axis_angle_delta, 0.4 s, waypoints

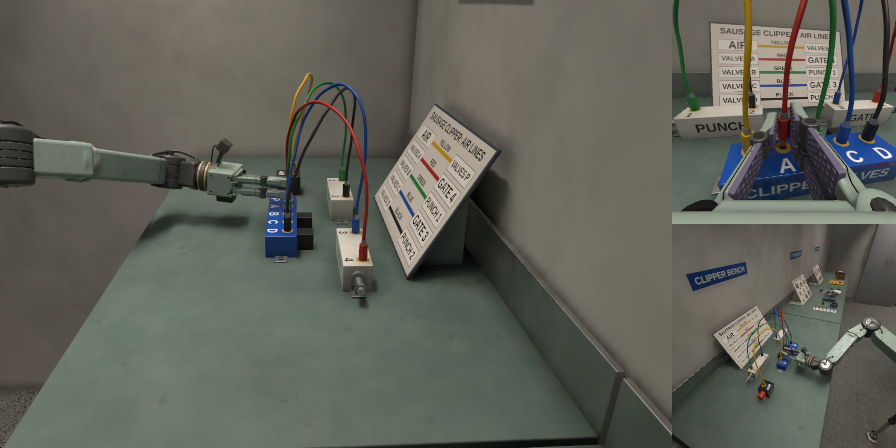R 913 19 89, 98 -18 -8, -18 -98 2, 14. Base. Camera 934 -1074 452, 8 92 -38, 100 -8 2

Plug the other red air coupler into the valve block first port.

position: 0.1 -0.1 -1.5; rotation: 0.78 0.62 -0.01 0.1; gripper: 0.0
base: 0.0 0.0 0.0
